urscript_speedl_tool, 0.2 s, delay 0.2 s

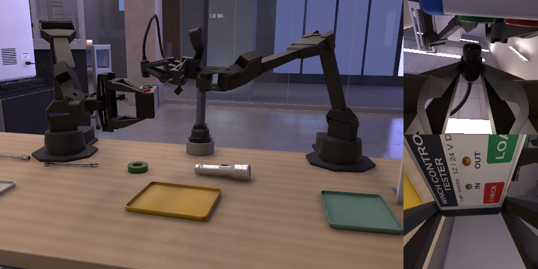R -152 162 918, 93 3 -37, -1 -99 -11, 65. L -138 68 974, -97 -15 17, -18 10 -98, 23. Camera 395, 0 25 97, 100 -1 0

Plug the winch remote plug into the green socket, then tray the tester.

speedl(in_tool([0.000, 0.000, 0.000, 0.00, 0.00, 0.00]), a=5) # right
rq_move(27) # right
speedl(in_tool([0.000, 0.000, 0.000, 0.00, 0.00, 0.00]), a=5) # left
rq_move(206) # left
